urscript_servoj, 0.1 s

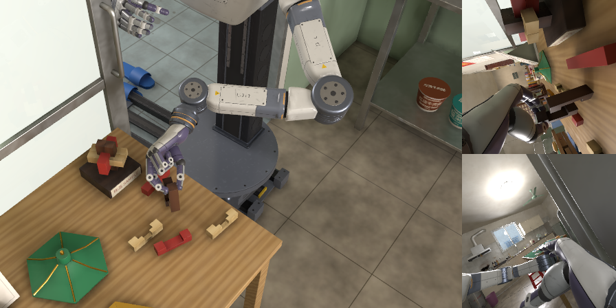R joints 1 25 -13 143 85 -47 31, 321 -2 280, -29 94 -15, 86 33 39, 96, tips 15 -12 123, 21 106 124, 4 106 125, -13 107 122, -28 104 102. L joints 53 50 -72 114 -4 -75 13, 616 277 107, 52 72 -46, -81 58 -1, 17, tips 15 -30 124, 24 -61 126, 7 -62 125, -10 -43 56, -22 -42 51. Torso joints 639. Camera 1147 766 1089, -54 -34 -77, -58 82 5
servoj([0.0153, 0.4347, -0.2216, 2.4972, 1.4826, -0.8279, 0.5485]) # right
rq_move(0) # right
set_thumb([0.015, -0.012, 0.123]) # right
set_index([0.021, 0.106, 0.124]) # right
set_middle([0.004, 0.106, 0.125]) # right
set_ring([-0.013, 0.107, 0.122]) # right
set_little([-0.028, 0.104, 0.102]) # right
servoj([0.9251, 0.8716, -1.2552, 1.9867, -0.0655, -1.3073, 0.2283]) # left
rq_move(210) # left
set_thumb([0.015, -0.030, 0.124]) # left
set_index([0.024, -0.061, 0.126]) # left
set_middle([0.007, -0.062, 0.125]) # left
set_ring([-0.010, -0.043, 0.056]) # left
set_little([-0.022, -0.042, 0.051]) # left
set_torso([0.639])

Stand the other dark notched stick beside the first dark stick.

servoj([0.8949, 0.8612, -1.2709, 1.9632, -0.1124, -1.2859, 0.2443]) # left
rq_move(251) # left
set_thumb([0.017, -0.045, 0.120]) # left
set_index([0.023, -0.052, 0.123]) # left
set_middle([0.006, -0.056, 0.122]) # left
set_ring([-0.011, -0.043, 0.056]) # left
set_little([-0.021, -0.041, 0.051]) # left
